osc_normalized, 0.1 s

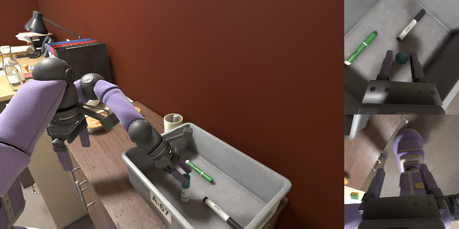R 324 52 243, 0 0 -100, 0 -100 0, 68. L 563 143 105, 70 -12 -70, -18 -98 0, 33. Camera 571 -279 542, -9 86 -50, 99 10 -1

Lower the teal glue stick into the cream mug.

[0.000, 0.000, 0.000, 0.000, 0.000, 0.000, -1.00, 0.000, 0.000, -0.005, 0.000, 0.000, 0.000, 0.02]
